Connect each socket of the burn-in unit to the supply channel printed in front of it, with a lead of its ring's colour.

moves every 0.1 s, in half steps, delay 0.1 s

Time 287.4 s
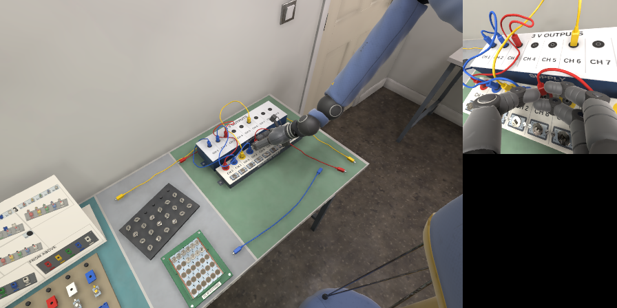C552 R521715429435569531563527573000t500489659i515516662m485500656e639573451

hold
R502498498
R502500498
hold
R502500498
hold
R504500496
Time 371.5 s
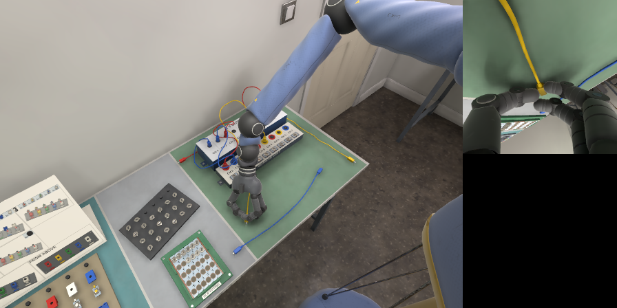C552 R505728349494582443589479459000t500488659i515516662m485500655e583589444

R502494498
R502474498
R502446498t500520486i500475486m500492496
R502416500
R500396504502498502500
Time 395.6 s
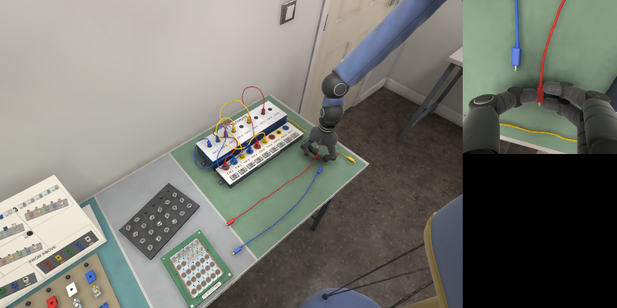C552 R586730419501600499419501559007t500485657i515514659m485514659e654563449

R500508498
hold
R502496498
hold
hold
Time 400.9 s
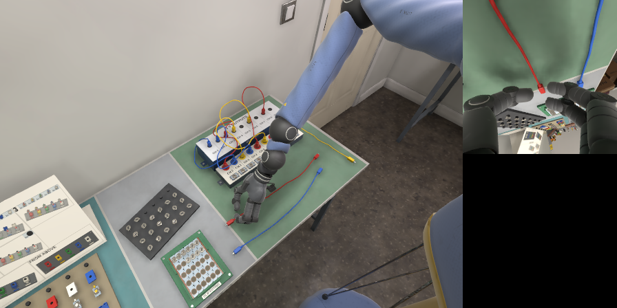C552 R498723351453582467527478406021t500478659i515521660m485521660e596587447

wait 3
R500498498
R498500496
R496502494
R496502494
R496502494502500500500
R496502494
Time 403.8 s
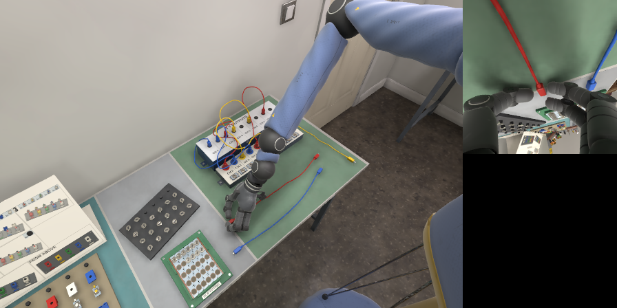C552 R490729346453582468528479406020t500478658i515521659m485521660e585592443

hold
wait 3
Ri500499500
R502496498t500503499i500497499m500497499
Rt500507496i500494497m500494497
Rt500511494i500491496m500491496
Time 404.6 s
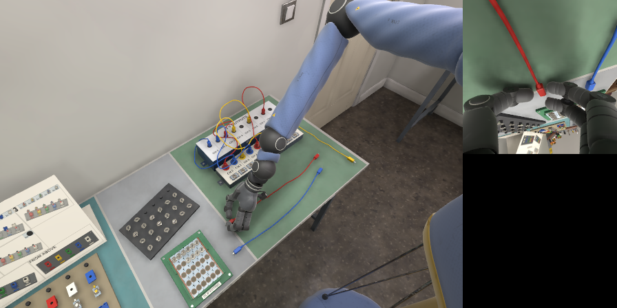C552 R490729346453582468528479406018t500479658i515520660m485520660e586592443

Rt500509496
Rt500496503i500503502m500503502
Rt500494504
Ri500503502m500500503
Rt500498501
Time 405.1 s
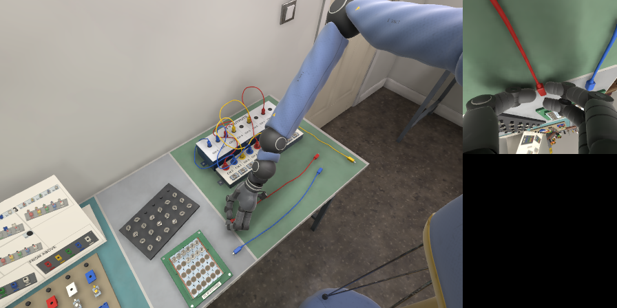C552 R490729346453582468528479406014t500481658i515518659m485517659e586592443

hold
Rt500501500m500495500
Rm500495500
Rm500495500
Rm500499500
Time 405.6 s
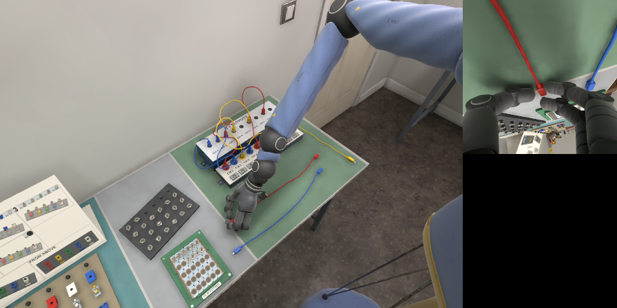C552 R490729346453582468528479406011t500481659i515518660m485510660e586592443

Rt500508496i500494497m500495497
Rt500504500i500497500m500498500
Rt500505501i500496501
Rt500499501i500501501m500501501
Rt500507496i500494497m500494497
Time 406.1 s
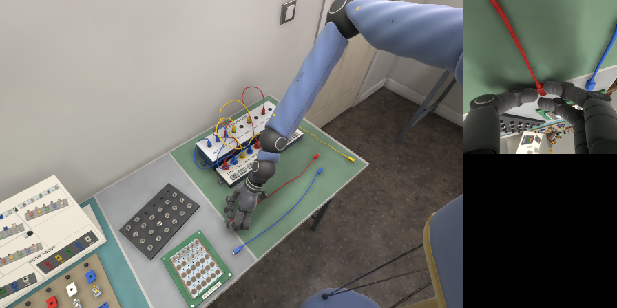C552 R490729346453582468528479406003t500486658i515515660m485507660e586592443

Rt500514490i500488493m500488493
Rt500516489i500486492m500487492
Rt500512492i500487493m500494496
Rt500511494i500487494m500497499
Rt500508496i500489495m500499500
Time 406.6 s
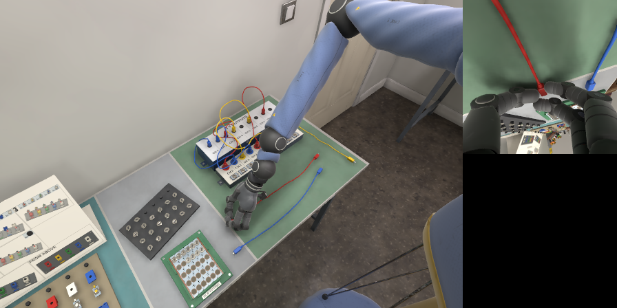C552 R490729346453582468528479406000t500488657i515516660m485499656e586592443

Rm500499500
hold
R502492496
R502468498
R502440502502498502500
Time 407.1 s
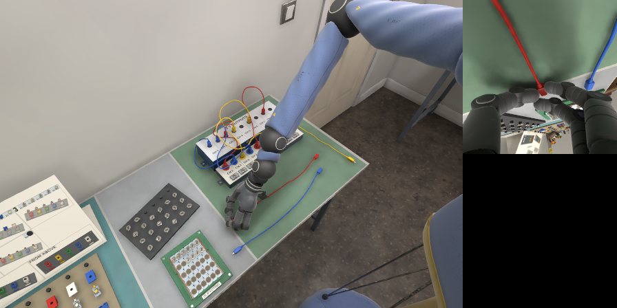C552 R490727346453582468528479406000t500488658i515516660m485500657e586592444

R515416518512488508500
R527406535526476515500t500509495i500488495m500497499e563442526
R542420555541462521500e577442526
R552442569551452525500t500512493i500485493m500495497e589454519
R560460578555452522500t500514491i500484492m500493496
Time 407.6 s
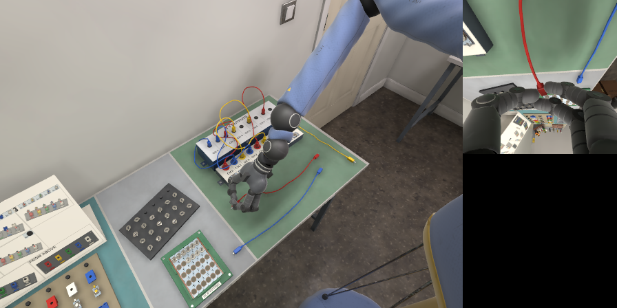C552 R497707356449582476550506413000t500488658i515516661m485500657e600580449

R566470584555454520500t500516489i500482490m500492495
R569478586553454518500t500518488i500480489m500491494
R571482588550456515500t500519487i500479488m500491493
R573482588550460513500i500478487m500490493
R575484588552460510500t500519486i500477487
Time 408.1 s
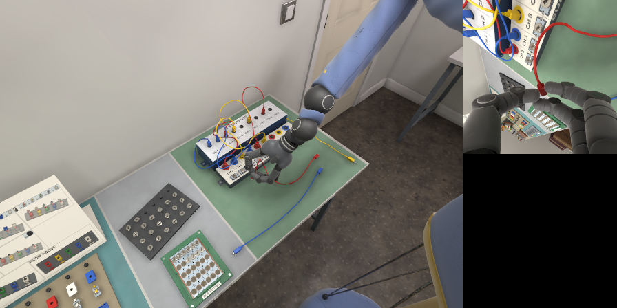C552 R515700381441581494574551457000t500489658i515517661m485499657e631570452

R577488590554460508500m500489493
R577492592554460504500
R577496590556460502500
R577498590558460502500
R577502590558460500500
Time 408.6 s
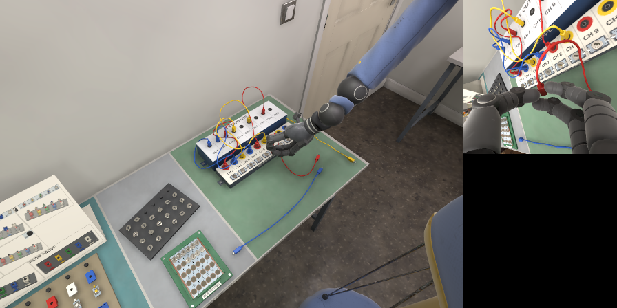C552 R536698407436576511577562517000t500489658i515517661m485498657e659560448

R573508588560460496500e561486480
R571516586564460494500e542496485
R554526574554466494500e508504496
R532542559536480495500
R505546542518492497500
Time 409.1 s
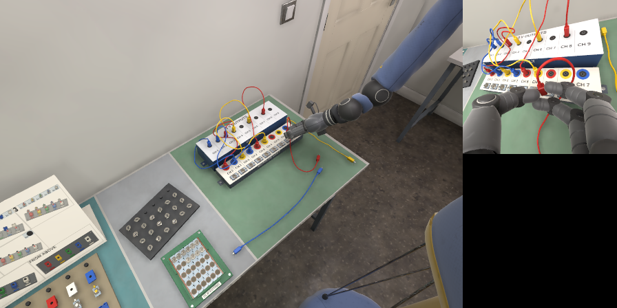C552 R554703431433569526564535569000t500489658i515517661m485498657e671555444

R493542520
R490526506502500500500t500518488i500478488m500491494e456514515
R496510500t500516490i500479489m500493495
Rt500513492i500482490m500495496
Rt500510494i500485492m500498498
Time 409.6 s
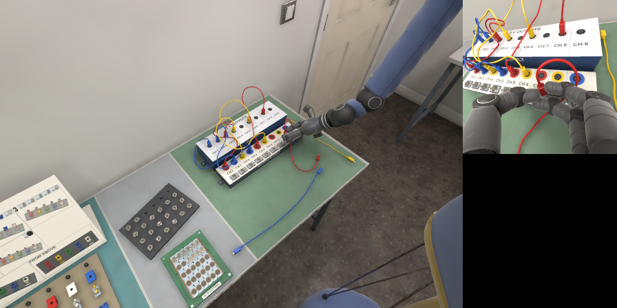C552 R553711436433569528562531572000t500488659i515516661m485498657e661559447

Rt500509495i500486493
Rm500498498
hold
hold
hold
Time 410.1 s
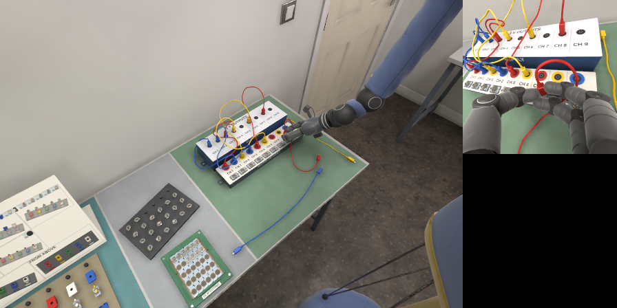C552 R553711436433569528562531572000t500488659i515516661m485499658e661559447

hold
hold
hold
hold
hold
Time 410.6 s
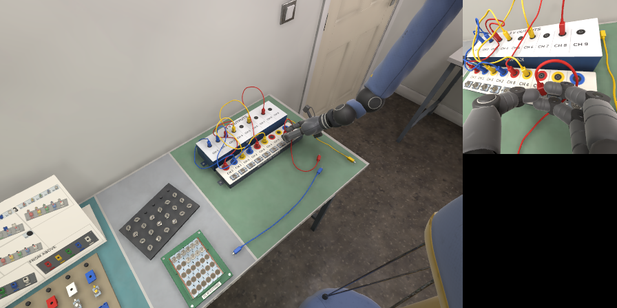C552 R553711436433569528562531572000t500488659i515516661m485499658e661559447

hold
hold
R484494506
R468494515
R457496519
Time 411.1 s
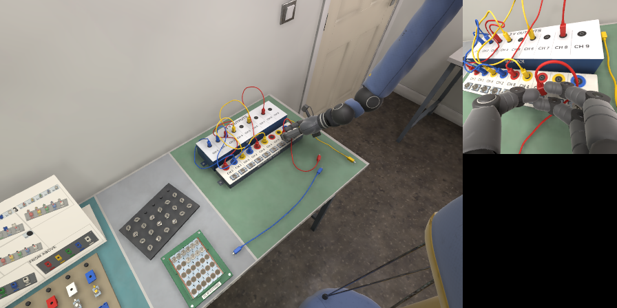C552 R550711437433568528562531572000t500488659i515516661m485499658e661560448

R453500521502500498500t500510493i500488494
R457506519
R468512515
R480514509
R490514502
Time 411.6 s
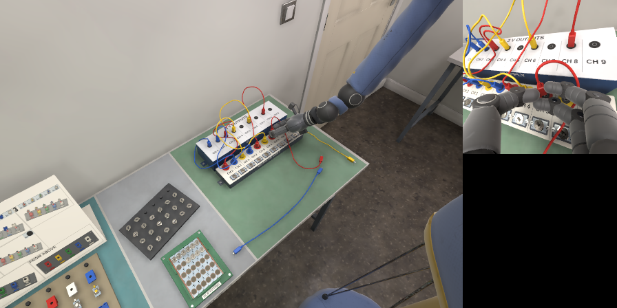C552 R539713443433569529563530572000t500488659i515516661m485499658e655563449

R498508498
hold
hold
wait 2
R500498498
R500500498
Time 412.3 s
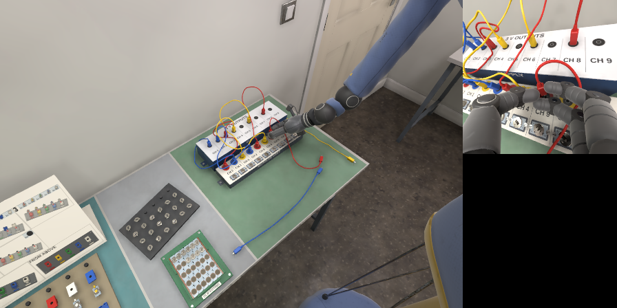C552 R538715443433569529563530572000t500488659i515516661m485499658e652564450

R502500498
R504500498
hold
R502498496
R504498496
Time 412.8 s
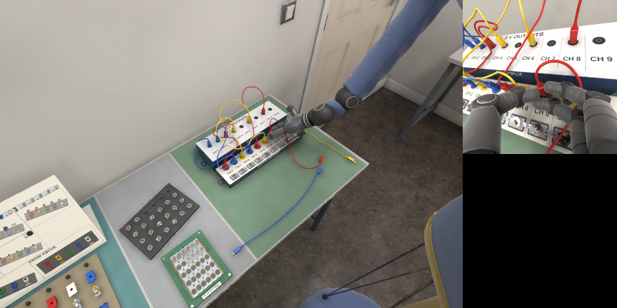C552 R538716443434569529563530572000t500488659i515516661m485499658e651565450

hold
R504498498
R504500496
R504500496502500496500
R506498494502500494500t500511493i500487494m500496498
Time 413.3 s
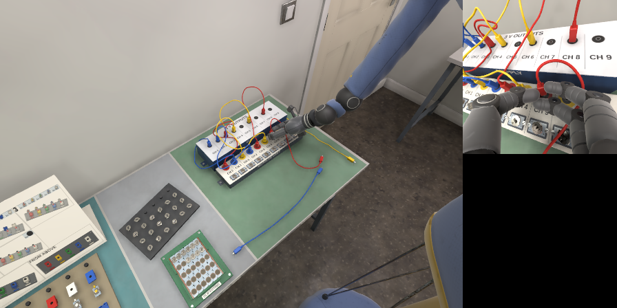C552 R539717443434569529563530572000t500488659i515516661m485499658e651565450

R506498494502500494500t500513492i500485493m500494497
R506498494502500494500t500511493i500487494m500496498
R506498496502500494500t500513491i500485492m500495496
Rt500515490i500483491m500493495
R502498496500500498500t500517488i500482490m500492494
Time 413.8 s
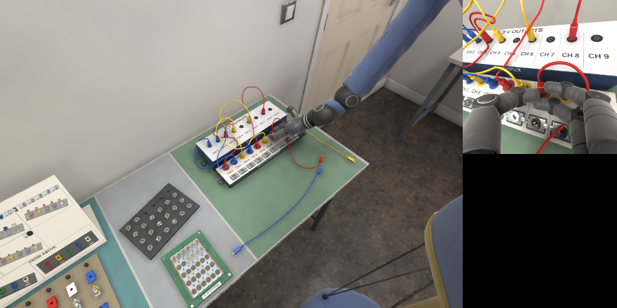C552 R540717442438572530564525572000t500488659i515516662m485499658e652564450

Rt500515490i500483491m500493495
Rt500517488i500482490m500492494
Rt500519487i500480489m500490493
Rt500520485i500478488m500489492
hold
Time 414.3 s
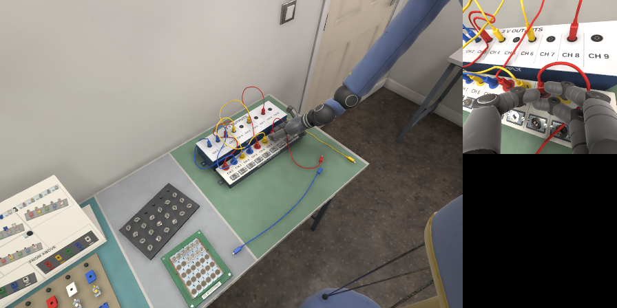C552 R540717442438572530564525572000t500489659i515516662m485498657e652564450

R502500498t500520485
R502502498
R502504496
R502506496
hold
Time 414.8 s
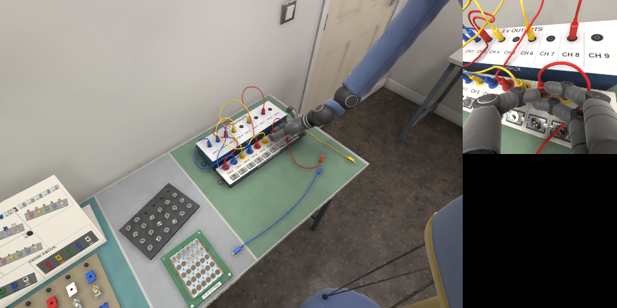C552 R540717442438572531565525572000t500489659i515516662m485498657e652564450

hold
hold
R502506498
R502508498
R502510496
R502512496
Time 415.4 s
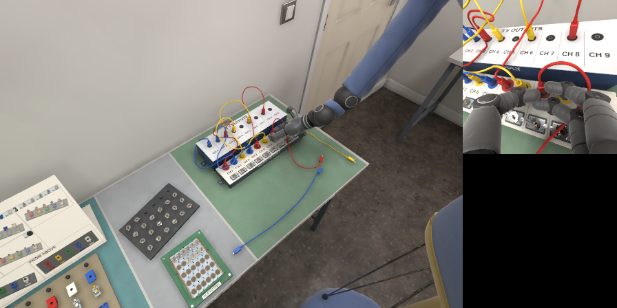C552 R540718442438572531564525572000t500489659i515516662m485498657e651565450

R500506498496500492500
R500506498494500486500
R500506498492500484500
R502504498492500484500
hold
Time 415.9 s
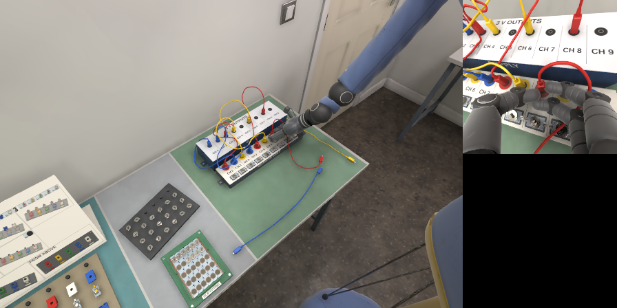C552 R540719442444578528566522571000t500489659i515517662m485497657e651564450

R502502498498500496500
hold
hold
R502500500
Rt500513490i500483491m500497496
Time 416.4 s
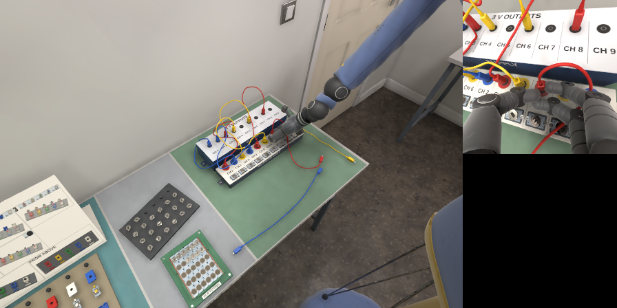C552 R541719442448581526567521571000t500489659i515517662m485498657e652563450

R502498500t500501497i500494496m500510501
R502496498498502500500t500492500i500501498m500515502
R498492500490510494500t500491500i500503498m500516502
R496486502480520487500t500491501m500519504
R496484502474526485500t500496500
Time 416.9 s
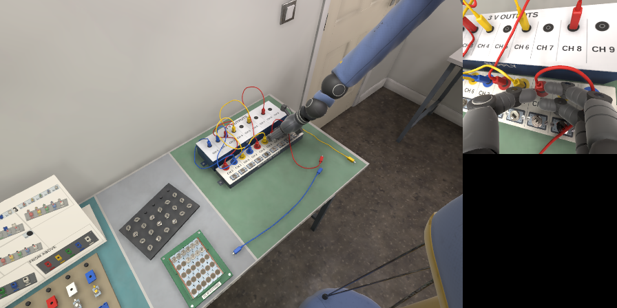C552 R540719442452584524572522566010t500482658i515517660m485511658e652563450

R496482504473528483500t500499500i500501500m500505501
R496480504473526483500t500501500
R496482504473526483500m500498500
R494482506473528481500
R492482506473528481500
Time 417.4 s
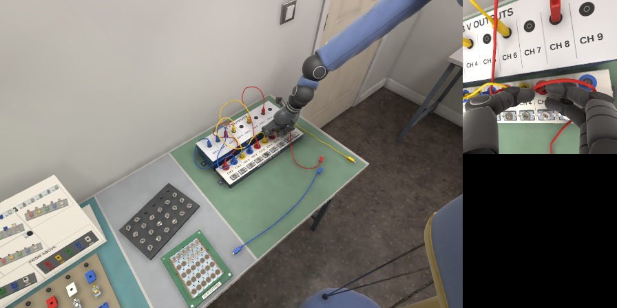C552 R540715443470595511588524540017t500480658i515519660m485519660e650563450

R490482504475526483500
R494484504475524483500
R496488502484516488500
hold
hold
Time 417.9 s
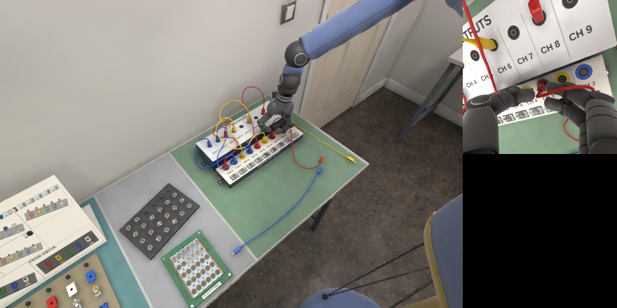C552 R538712444483598497597518518016t500480659i515519660m485519660e643564451

hold
R498496496t500504500i500496500m500496500
R494496496m500495500
R494498496t500504500i500495500m500495500
Rt500504500i500495500m500495500
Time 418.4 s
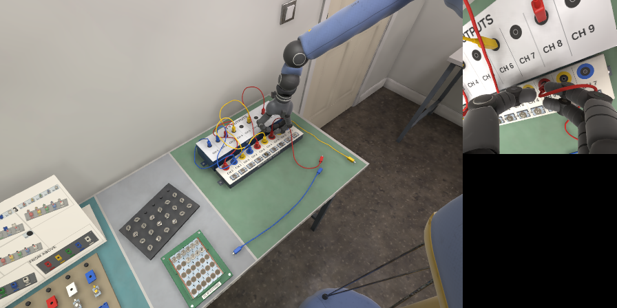C552 R537712444483598497597517518010t500483659i515516660m485515660e642564451

Ri500495500m500495500
Rt500503500i500495500m500495500
Rt500504500i500495500m500495500
R502498498t500504500i500496500
Rt500504500
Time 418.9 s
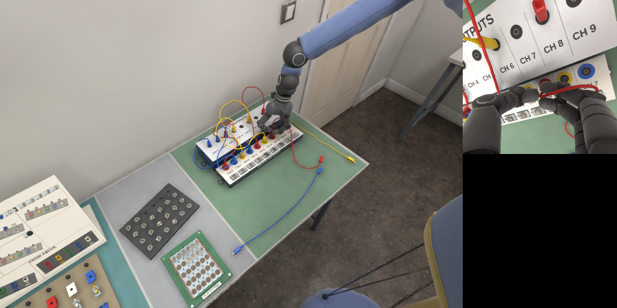C552 R537712444483598497597517518000t500488659i515509660m485508660e641564451

R502498498t500504497i500497498m500496497
R502500498t500511493i500490495m500489494
R502502498t500517487i500485490m500484490
R502504496t500517488i500485491m500485491
R502506496i500488493m500485492
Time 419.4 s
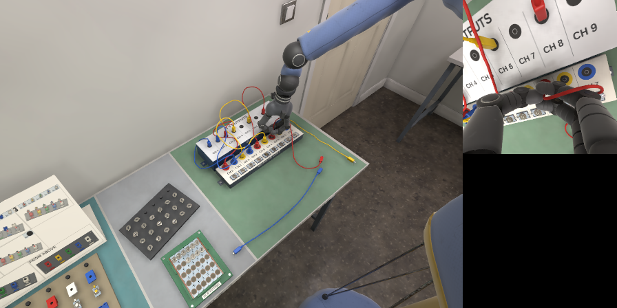C552 R537713444483598497597517518000t500495655i515502656m485503658e641564451

R502510498
R502514498
R502518498
R502524498t500514492
R504528496
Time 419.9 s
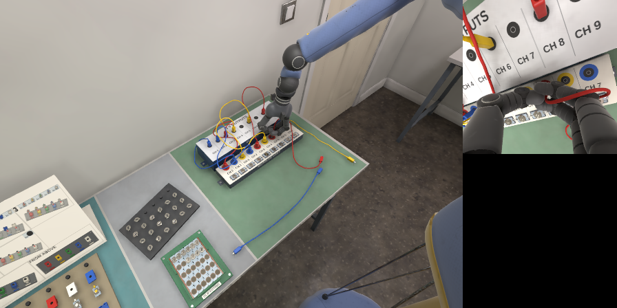C552 R537715444483598497597517518000t500496653i515500655m485502657e640565452

R504528496
R508524498i500491496
hold
hold
hold
R506516498t500511494i500494498m500490495
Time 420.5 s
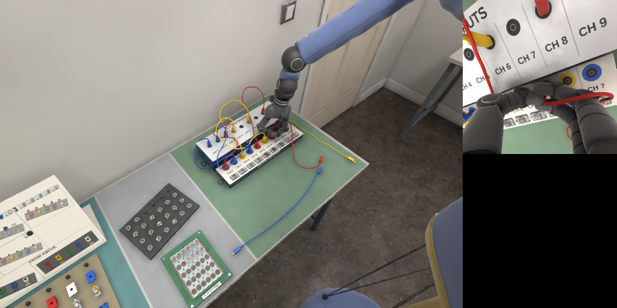C552 R537716443483599497597517518000t500496653i515499654m485501657e638566452

R506508498t500500501i500505502m500502499
R504502498t500487505i500516505m500515503
R502498496t500482505i500516504m500519503
R502494496t500480507i500517505m500517504
R506494496t500489503i500517505m500515504
